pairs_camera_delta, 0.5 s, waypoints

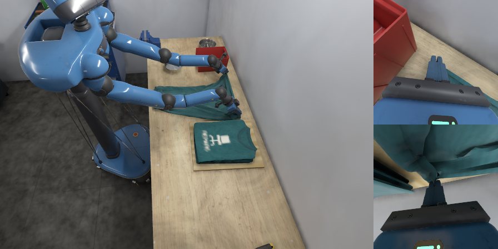R 344 -78 1377, 64 47 61, 2 -80 60, 3. L 300 -404 1592, 59 11 80, 52 71 -48, 2. Base. Camera 1991, 3 -58 -81

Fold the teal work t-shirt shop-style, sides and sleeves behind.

R: position x=-3 y=-5 z=+2 rotation rx=+0.7 ry=-0.5 rz=-0.3 grip=+25 | L: position x=+0 y=-1 z=+0 rotation rx=+0.2 ry=-0.1 rz=-0.1 grip=-2 | base forward=+0 left=+0 turn_left=+0.0
